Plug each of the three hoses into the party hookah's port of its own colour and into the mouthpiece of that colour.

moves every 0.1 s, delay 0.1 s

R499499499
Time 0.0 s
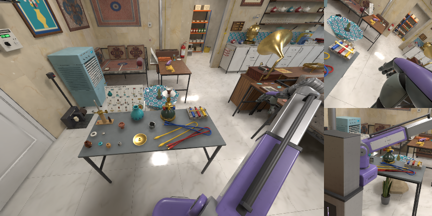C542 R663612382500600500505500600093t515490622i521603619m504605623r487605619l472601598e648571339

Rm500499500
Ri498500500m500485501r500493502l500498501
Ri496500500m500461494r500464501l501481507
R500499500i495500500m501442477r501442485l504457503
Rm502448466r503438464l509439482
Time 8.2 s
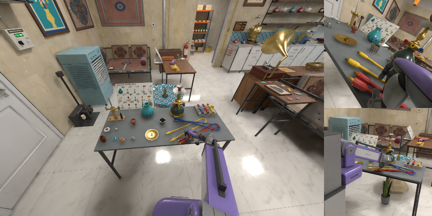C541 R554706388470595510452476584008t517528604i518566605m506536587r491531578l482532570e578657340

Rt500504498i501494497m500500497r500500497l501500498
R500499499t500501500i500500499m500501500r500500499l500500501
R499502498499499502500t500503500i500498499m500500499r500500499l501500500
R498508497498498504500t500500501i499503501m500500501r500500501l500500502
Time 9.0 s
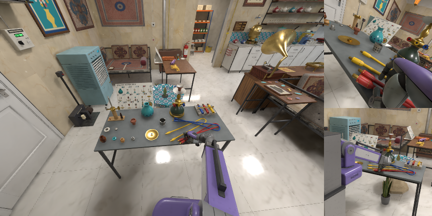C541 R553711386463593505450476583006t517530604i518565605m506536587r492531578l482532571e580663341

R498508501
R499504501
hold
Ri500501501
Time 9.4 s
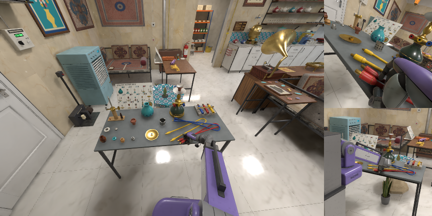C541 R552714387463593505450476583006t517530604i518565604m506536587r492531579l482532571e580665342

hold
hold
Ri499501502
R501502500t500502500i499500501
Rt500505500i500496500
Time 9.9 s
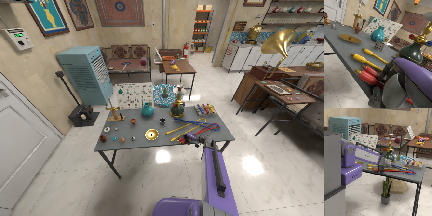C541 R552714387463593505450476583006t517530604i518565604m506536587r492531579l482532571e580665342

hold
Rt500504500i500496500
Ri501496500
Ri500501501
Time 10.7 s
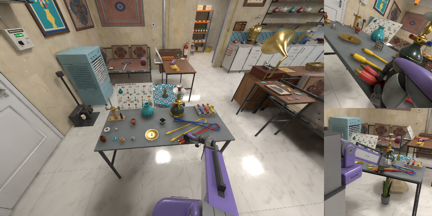C541 R553714387463593505450476583000t517537604i518563605m506536587r492531579l482532571e580665342

hold
hold
R500500500
R500492500
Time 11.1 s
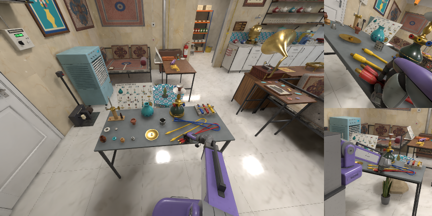C541 R553714387463593505450476583000t517539605i518564605m506536587r492531579l482532571e580665342

R500482500499500501500t500501499
R500476499498500503500
R501476500497500504500t501505496i501492496m500499498r500500498l501500499
R501485500498500503500t500497500i500498499m499500500r500500499l500501500
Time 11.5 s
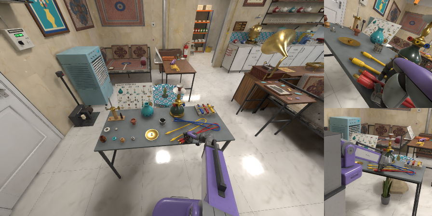C541 R552707387461592503451476584000t517540604i518563605m506536587r492531579l482532571e581659342

R501493500499500502500t500500501i500496499m500501500
Ri501496500m500501501
Ri501496500
Rt500502500i501496499
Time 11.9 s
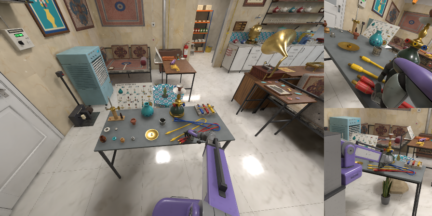C541 R553705387459591502451476584000t518540604i519557603m506537587r492531578l481533570e581658343

R504500504502500497500t500493501i499506501
R512500512506501490500t500490500i498509501
R521502517508502488500t500490501i498509502
R528505517
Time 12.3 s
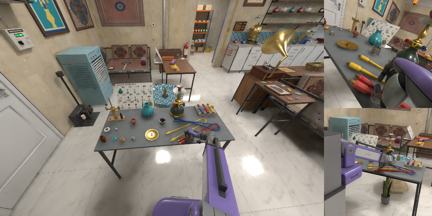C541 R556705390466594506450476583001t518534604i518562604m506537587r492531578l481533570e581657344

R528509515t500498500
R523512512t500499499
R513512508
R505509505
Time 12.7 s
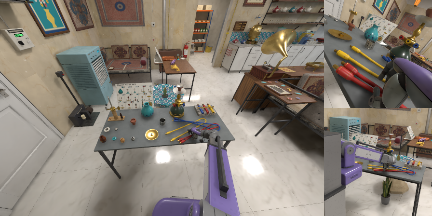C541 R565709396469595510450475583006t518530604i518565605m506537587r492531578l481533570e589661349

R498505504
R494502506
R492500508
R492500508
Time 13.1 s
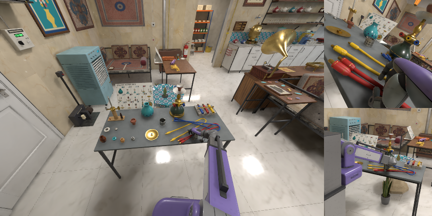C541 R565711398470595509450476583006t518530604i518565605m506537587r492531578l481533570e587663351

R494497504
R496492498
R494488490
R488490481
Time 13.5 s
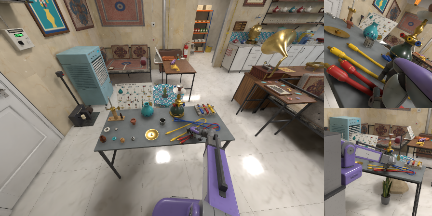C541 R562710399470595510450476583006t518530604i518565605m506537587r492531578l481533570e585660351

R483494476497500500500
R481499476492500501500
R483502481489499502500
R487502486491499502500
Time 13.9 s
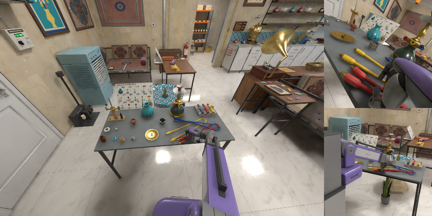C541 R556708390469595504450481584006t518530604i518565605m506537587r492531578l481533570e579658345

R492501492494500502500
R497500496497500501500
hold
hold
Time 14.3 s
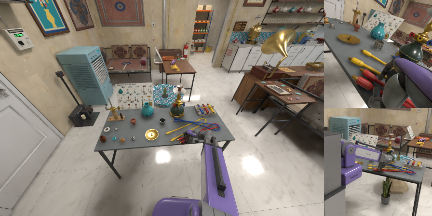C541 R553709387467594496450486585006t518530604i518565605m506537587r492531578l481533570e578658345

R499506498i500499500
R498512497501499499500t500501500
R499515498
R500512499
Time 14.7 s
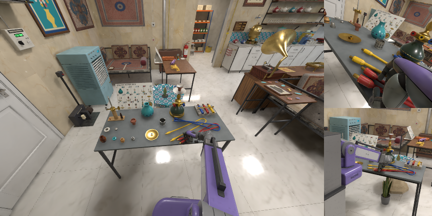C541 R552712387468595497449486585006t518530604i518564605m506537587r492531578l481533570e578661345

R500507499
hold
hold
hold
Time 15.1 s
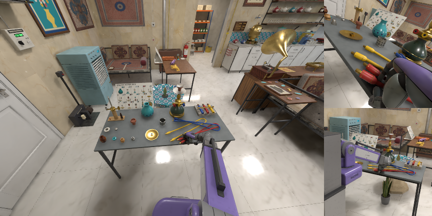C541 R552714387468595497449486585005t518531604i518564605m506537587r492531578l481533570e578662345

Rt500503500i501496499
Rt500505500i501495499
Ri501495499
Ri501495499
Rt500502500i501495499
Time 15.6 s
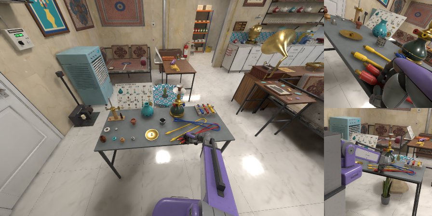C541 R552714387468595497449486585000t518535604i519559604m506537587r492531578l481533570e578662345

Rt500502500i500495499
Ri500495498
Rt500498500i501495498
R500495500t500504498i501495496m500499499l501500500
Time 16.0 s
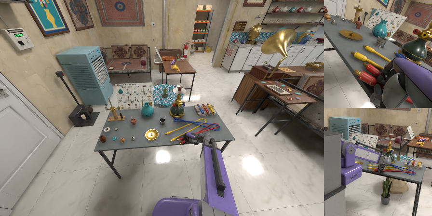C541 R552714387468595497449486585000t518536604i519557605m506537587r492531578l481533570e578662345

R500485500t501513493i503488491m500498496r500499496l501499497
R501477500499500501500t502515492i503487490l502499496
R501474500497500504500t501511494i502490493m500498496r500499496
R501479500497500505500t501511494m500498496r500499496l502500496
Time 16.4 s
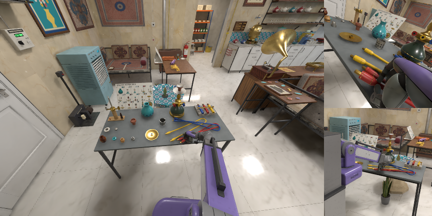C541 R552708387468594496449486585000t518536604i519556604m506535583r492531575l482532567e578657345

Rt501513493i502487491m500498496r500499496l501499496
Ri501488491m500499496r500499496
Rt500509495i500490493m500499496r500499496l501499496
Rt500506496i500493495r500499496l501500498
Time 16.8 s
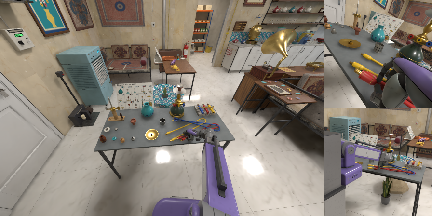C541 R552704387464593494450486585000t518537604i520556604m506533579r492529571l483531563e579655346

Rt501507496i502492495m500500498r500500497l500501500
Rt501508495i502491494m500501500r500501499l500501502
Rm500501501r500501500l500500503
Rt501509495i502490493m500501502
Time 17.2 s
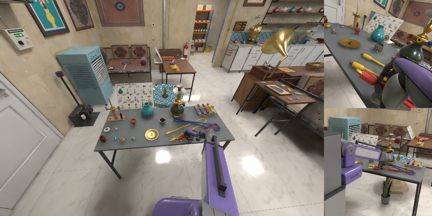C541 R552705387464593494450486585000t518537604i519557604m506533577r492529569l483531561e579655346

Rt501510494
Ri502489492
R500495503499503500500t501511494
R499489508498507501500t501512493i502488491m500500499
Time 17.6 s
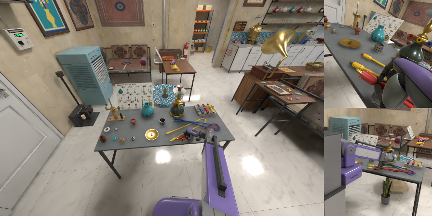C541 R552705387464593494450486585000t518537604i521556604m507534578r492530570l483531563e579655346

R497482514498511502500t500510495i500490493l501500500
R497477519497515504500t499508495i499491494
R497474522496518505500t500505497i500494496m500500501r499500500l501501501
R497473523496520505500t501506496i502493495m500500502r499500501l500501502
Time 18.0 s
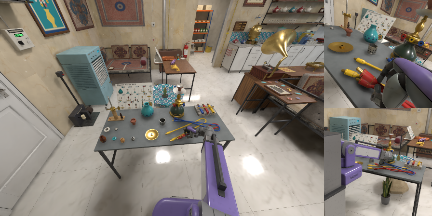C541 R551697393460591496465489593000t517537604i519556604m507534577r492530570l483531562e576649348

R496473523497520505500t501507496i502492495
R495472523498520505500i502492494
R496472523498520505500t501508495i501491494
R496471523498520506500t500509495r500500499
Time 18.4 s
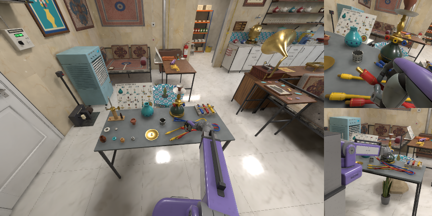C541 R549687403453588504492492599000t518537604i521556604m507534579r491530572l482531564e571640350

R496472523499520506500t500510494i500490493
R495472523499520506500m500500499r500500498l501500500
R495472522500520506500t501511494i501489492
R495472522500520507500t500510494
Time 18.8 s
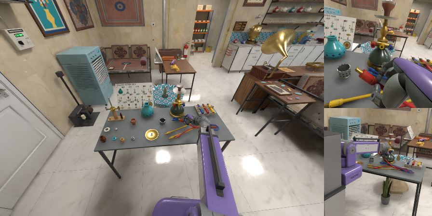C541 R548676412449585514520495598000t519537604i524556604m507534579r492530571l482531564e565633353

R495472522501520506500t499507496i497493495
R495472523501520506500
R500475522501520505500t501507496i502492495m500500501r500500499l501500501
R506481520501520504500t501508495i502491494
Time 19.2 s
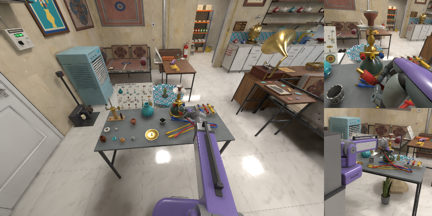C541 R546665422447580529546498589000t517537604i519556604m507534578r492530571l482531563e558626357

R518492517500521502500t502509495
R529504513499521500500i501490493
R540515509497520498500t502509494i502490493m500500499
R547523506496518496500t501510494
